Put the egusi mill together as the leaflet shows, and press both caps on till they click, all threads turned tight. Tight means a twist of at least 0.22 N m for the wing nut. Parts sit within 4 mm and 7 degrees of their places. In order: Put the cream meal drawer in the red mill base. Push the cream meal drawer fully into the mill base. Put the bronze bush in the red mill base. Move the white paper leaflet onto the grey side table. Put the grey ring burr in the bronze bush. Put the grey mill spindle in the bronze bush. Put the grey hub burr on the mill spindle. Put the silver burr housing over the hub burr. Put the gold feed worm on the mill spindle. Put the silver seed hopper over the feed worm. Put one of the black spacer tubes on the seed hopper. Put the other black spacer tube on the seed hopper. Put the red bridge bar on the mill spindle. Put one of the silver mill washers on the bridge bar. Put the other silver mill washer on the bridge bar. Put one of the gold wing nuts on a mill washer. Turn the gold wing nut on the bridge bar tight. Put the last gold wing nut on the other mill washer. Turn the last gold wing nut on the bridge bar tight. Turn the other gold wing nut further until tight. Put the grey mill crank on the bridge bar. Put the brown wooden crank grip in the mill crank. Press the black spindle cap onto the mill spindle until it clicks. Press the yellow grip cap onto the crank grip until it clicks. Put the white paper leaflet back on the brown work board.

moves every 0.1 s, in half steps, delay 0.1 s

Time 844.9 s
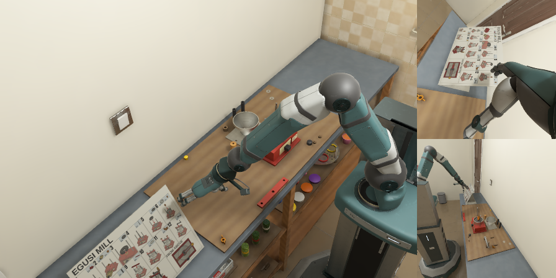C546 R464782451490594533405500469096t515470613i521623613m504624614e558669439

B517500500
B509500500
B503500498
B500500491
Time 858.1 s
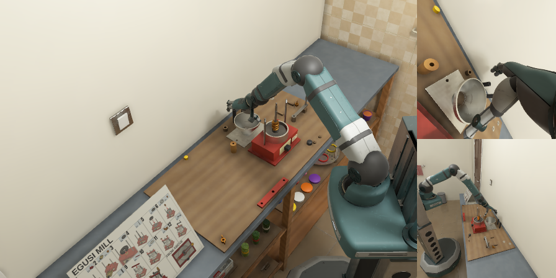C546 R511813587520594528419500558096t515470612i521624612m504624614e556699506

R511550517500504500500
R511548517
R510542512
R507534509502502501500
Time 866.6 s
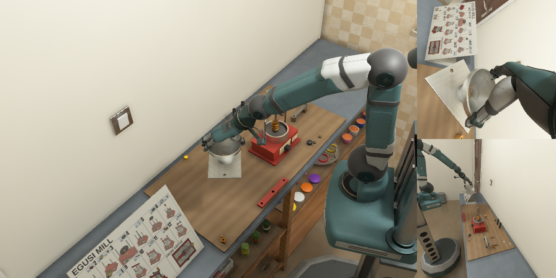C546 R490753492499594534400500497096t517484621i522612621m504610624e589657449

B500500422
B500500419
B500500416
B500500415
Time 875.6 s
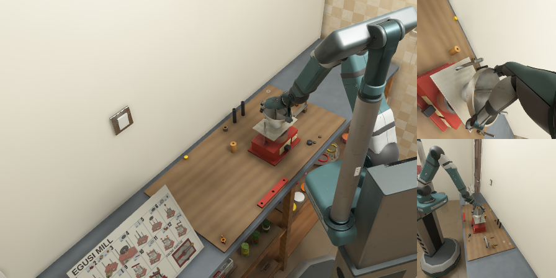C546 R543798565521593529418501557096t514481619i523614620m504604625e581671497

R500504500
hold
hold
hold
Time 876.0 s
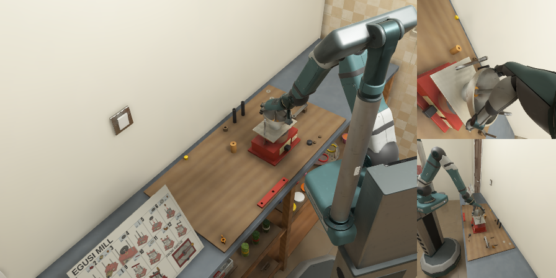C546 R544799565521593529418501557096t514481619i523614620m504604625e581672498

hold
R498490499
R498482499
R498478499
R498476499
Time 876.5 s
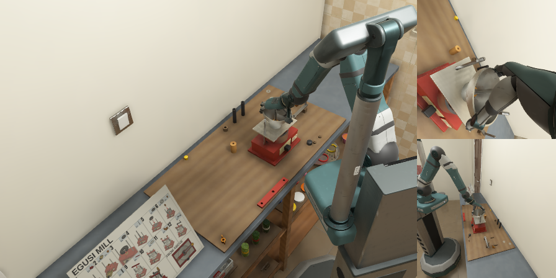C546 R544796565521593529418501557096t514481619i523614620m504604625e582670496

R498476499
R498478499
R498486499
hold
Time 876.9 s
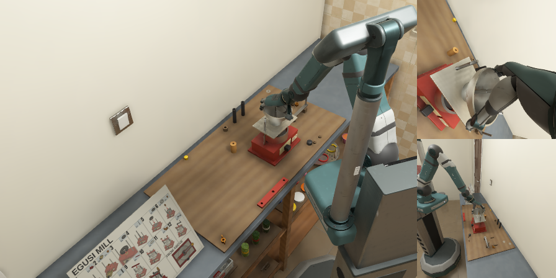C546 R544792565521593529418500557096t514481619i523614620m504604625e583669494

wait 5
R497498501500500500500
R499500502498500499500
R499502502497500497500
R497504501495498496500
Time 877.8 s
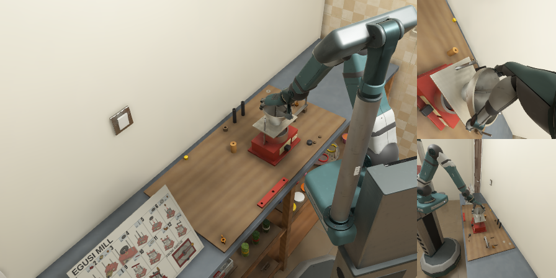C546 R544792565521594528418502557096t514481619i522614619m504605625e583669494

R498506499
R500508500498500499500
R500510500
R500510500
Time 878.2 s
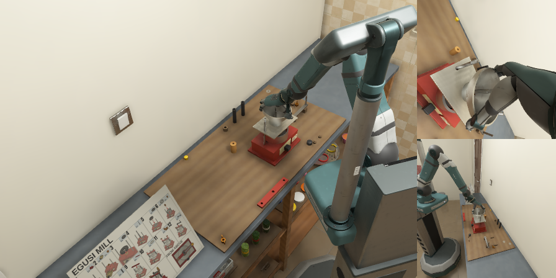C546 R544794566523594526418504556096t514481619i522614619m504605625e582670495

R500510500
R501512498
R501512498
R500510500
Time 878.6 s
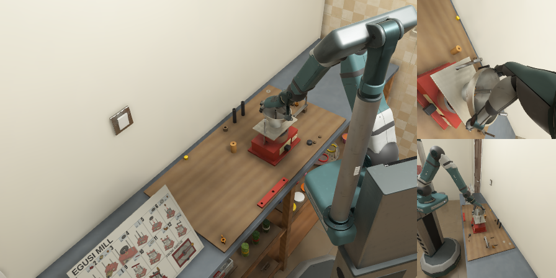C546 R544797566523594526418504556096t514481619i522614619m504605625e581671497

R500508500
R500510500
R500512500498500499500
R500510500
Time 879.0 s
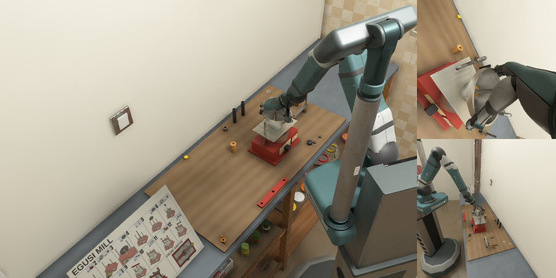C546 R544799566523594526418505556096t514481619i522614619m504605625e580672499

R500508500
R501510498
R500508500
R500506500
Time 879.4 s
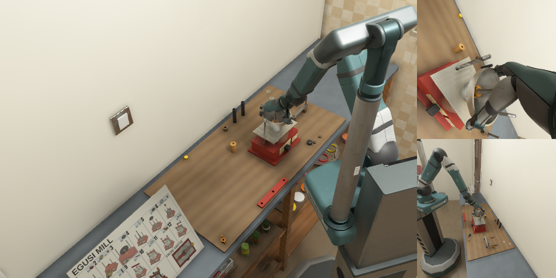C546 R543801565523594526418505556096t514482619i523614619m504605625e579673500

hold
R502500501
hold
R500500500
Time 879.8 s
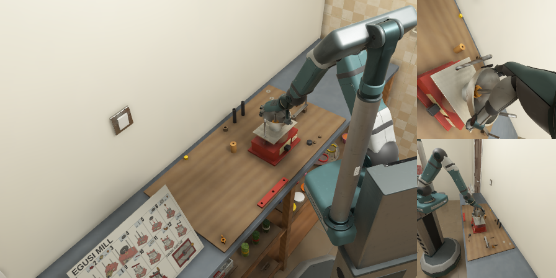C546 R544801566523594526418505556096t515482620i523615619m504605625e580673500

hold
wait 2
R500496500
R500492500
hold
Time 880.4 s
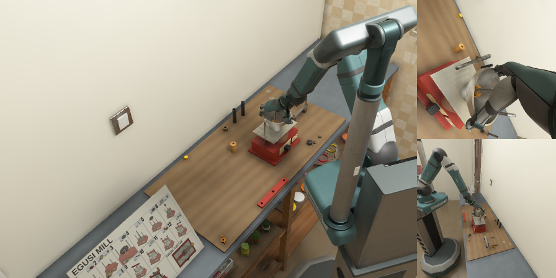C546 R544800566523594525418505557096t515482620i523615619m504605625e580673499

hold
hold
hold
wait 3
R500500500
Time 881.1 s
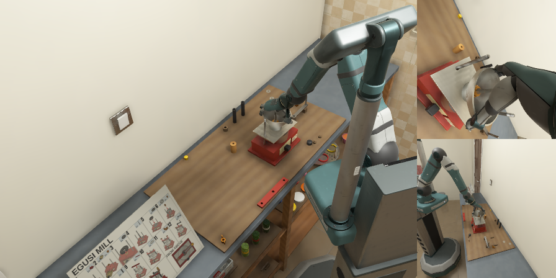C546 R544800566523594525418505556096t515482620i522615619m504605625e580673499

R498504499
R498506499500498500500
R500506500
R500506500
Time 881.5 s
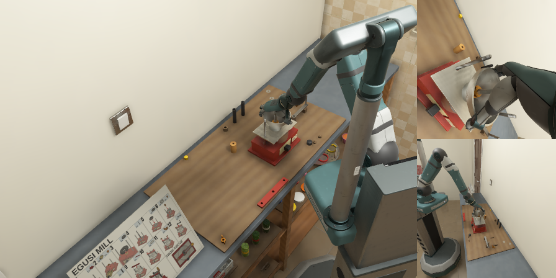C546 R543801566523594526417505556096t515482620i523615619m504605625e579673500

R500504500500500500500
R500498500
hold
R500500500
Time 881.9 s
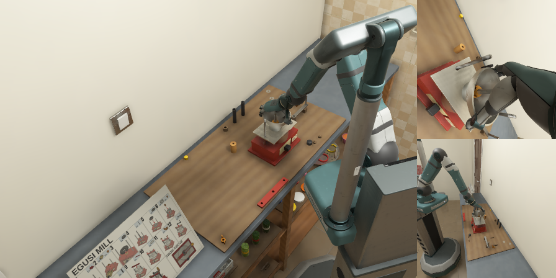C546 R543801566524594526417506556096t515482620i523615619m504605625e580673500

hold
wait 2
R500496500
R498492499
R498492499
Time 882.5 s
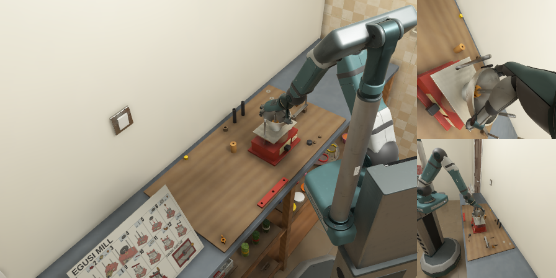C546 R543800566524594526417506556096t515482620i523615619m504605625e580673499

hold
hold
hold
hold
R500498500
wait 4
R498498499
hold
hold
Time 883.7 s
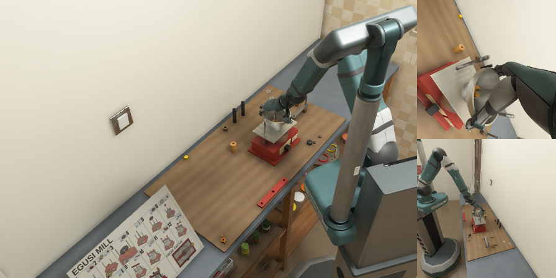C546 R543800566523594525417506556096t515482620i522615619m504605625e580673499

R498500499
R498502499
R501506498498500499500
R501508498
R498508499
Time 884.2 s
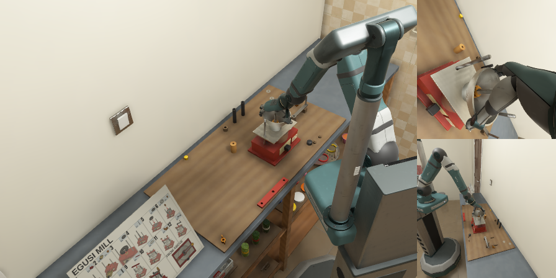C546 R543801565524594525417506556096t515482620i523615619m504605625e580673500

hold
R500504500
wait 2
R500506500t498505501i499495502m500494501
Rt499502501i500498501m500498501
Rt500499499i500501499m500501500
Rt500497498i500503498m500503500
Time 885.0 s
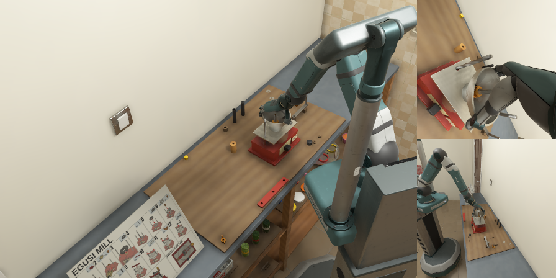C546 R543801566524594525417506556096t515481619i523616619m504606625e579674500

Rt500495497i499505497m500504498
Rt501492496i498507495m500512493
Rt500493496i498506495m500513491
Rt499499499i499502498m500508495
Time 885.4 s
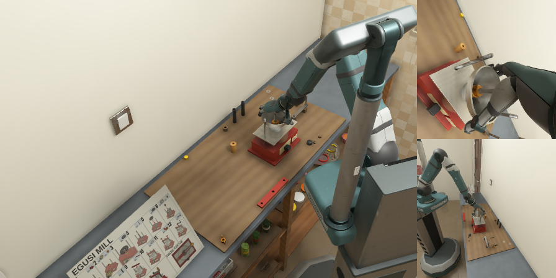C546 R544802566524594525417506556096t516474616i522622614m504614621e579674500

Ri499496502
Rt500503501i500495504
Ri500496503
hold
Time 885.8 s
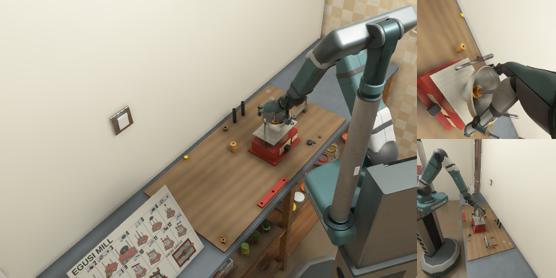C546 R543802566524594525417506556096t515475615i521619616m504620617e579674500

Rm500499500
R500496500t500504502i500496502m500497501
R501480498
R501462498t500505502i500496502
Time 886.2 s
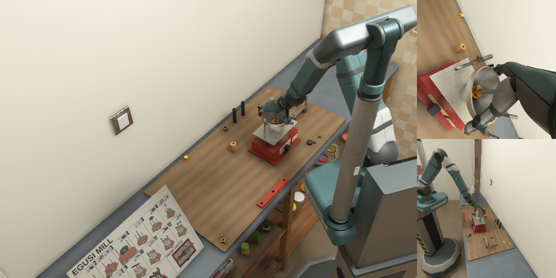C546 R543800566524594525417506556096t515478617i521616618m504617618e580673499

R501444498t500497499i500502499m500502500
R500438500
R500452500
hold
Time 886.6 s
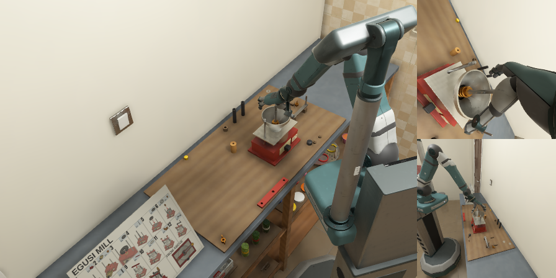C546 R543789565524594525417506556096t515475616i521618617m504619618e584668492

hold
hold
hold
R500504500
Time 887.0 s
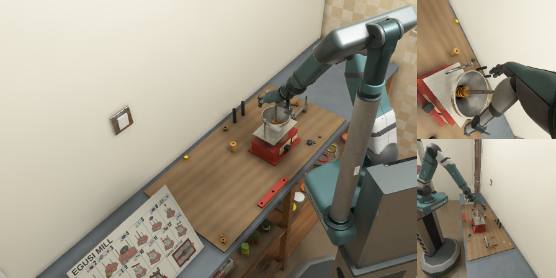C546 R543789565524594525417506556096t515475616i521618617m504619618e584667492

R502504501
R501492503
R502478501
R500480500
